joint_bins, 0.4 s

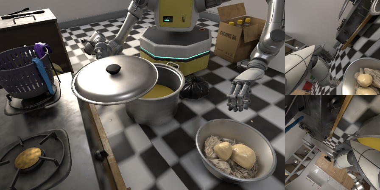R joints 18 31 9 98 -101 46 -44, 699 -277 392, 68 50 54, 46 28 -84, 0, tips 25 77 111, 26 90 135, 6 90 136, -11 91 132. L joints 100 57 -128 65 -133 -13 -129, 840 331 280, 53 4 -85, -65 66 -37, 66, tips 12 -10 134, 25 -92 136, 6 -92 135, -12 -92 131. Torso joints 6. Camera 1409 136 742, -75 -24 -61, -26 96 -5

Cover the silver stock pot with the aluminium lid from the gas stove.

98 134 138 147 175 160 95 0 128 128 128 128 128 128 128 128 128 128 128 128 128 128 128 128 128 128 128 162 128 128 128 128 128 128 128 128 128 128 128 128 128
